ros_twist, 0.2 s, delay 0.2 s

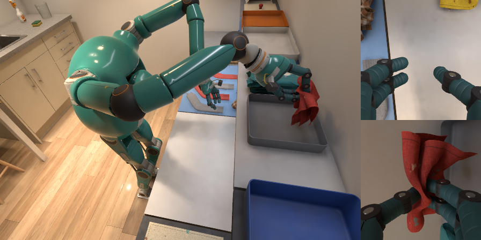R 735 -228 513, 85 0 -53, -53 0 -85, 0, tips 0 -7 142, 12 7 144, -12 6 144. L 484 89 165, 42 -7 -91, -16 -99 0, 32, tips 0 25 146, 12 -24 146, -12 -24 147. Base. Camera 526 -729 877, -20 67 -71, 97 22 -7

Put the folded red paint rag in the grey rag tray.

right_twist: {linear: {x: -0.002, y: 0.000, z: -0.052}, angular: {x: 0.00, y: 0.00, z: 0.00}}
right_gripper: {position: 0.000}
right_thumb: {thumb_x: 0.000, thumb_y: 0.000, thumb_z: 0.000}
right_index: {index_x: 0.000, index_y: 0.000, index_z: 0.000}
right_middle: {middle_x: 0.000, middle_y: 0.000, middle_z: 0.000}
left_twist: {linear: {x: 0.000, y: 0.000, z: 0.000}, angular: {x: 0.00, y: 0.00, z: 0.00}}
left_gripper: {position: 0.032}
left_thumb: {thumb_x: 0.000, thumb_y: 0.000, thumb_z: 0.000}
left_index: {index_x: 0.000, index_y: 0.000, index_z: 0.000}
left_middle: {middle_x: 0.000, middle_y: 0.000, middle_z: 0.000}
cmd_vel: {linear: {x: 0.000, y: 0.000}, angular: {z: 0.00}}
